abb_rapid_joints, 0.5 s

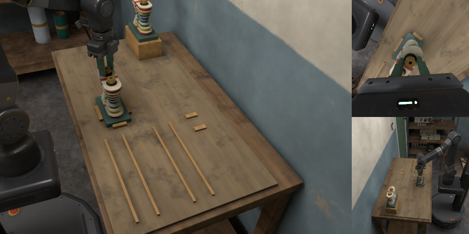R joints -30 12 101 0 68 77, 398 121 178, 0 0 -100, 72 69 0, 37. Torso joints 372. Camera 250 -843 823, 29 69 -67, 93 -36 4
MoveAbsJ [-30.2,11.5,100.6,-0.1,67.7,76.6], vmax, fine, tool0;
g_MoveTo 36.7;
Set_torso [372.0];

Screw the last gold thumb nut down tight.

MoveAbsJ [-30.1,11.5,100.5,0.1,67.8,15.3], vmax, fine, tool0;
